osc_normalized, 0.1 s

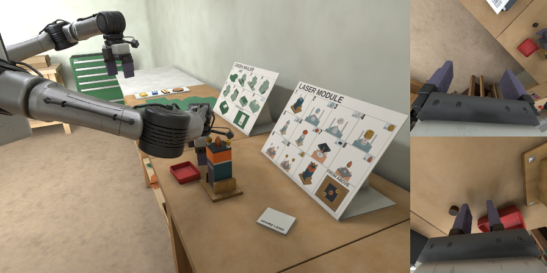R 505 -401 34, 0 0 -100, -71 -71 0, 32. L 441 -80 330, 0 0 -100, 0 -100 0, 94. Base. Camera -128 -963 495, 69 60 -40, 63 -77 -6

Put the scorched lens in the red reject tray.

[-0.002, 0.000, -0.005, 0.000, 0.000, 0.000, 0.32, 0.000, 0.000, 0.000, 0.000, 0.000, 0.000, -1.00, 0.000, 0.000, 0.000]
